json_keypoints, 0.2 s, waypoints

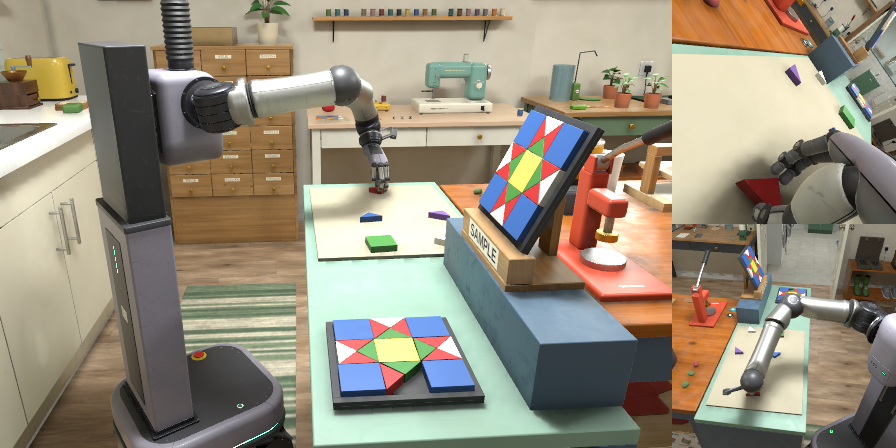R 508 -207 830, 0 0 -100, -38 -93 0, 28, tips 12 19 105, 20 59 105, 6 59 105, -9 34 55. Base. Camera -434 -1306 1269, 55 76 -36, 81 -59 0
{"arm": {"points": [508.1, -207.2, 950.5, 517.1, -185.1, 830.5, 499.1, -229.6, 830.5], "thumb": [12.3, 18.6, 104.5], "index": [19.7, 59.2, 105.4], "middle": [5.6, 59.3, 105.1], "ring": [-8.6, 34.1, 55.2]}, "base": [0.0, 0.0, 0.000]}

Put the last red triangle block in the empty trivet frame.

{"arm": {"points": [507.6, -207.0, 946.4, 515.3, -188.6, 826.4, 500.5, -225.3, 826.3], "thumb": [12.2, 22.9, 104.5], "index": [19.8, 54.2, 105.4], "middle": [5.5, 54.4, 105.1], "ring": [-8.6, 34.1, 55.3]}}
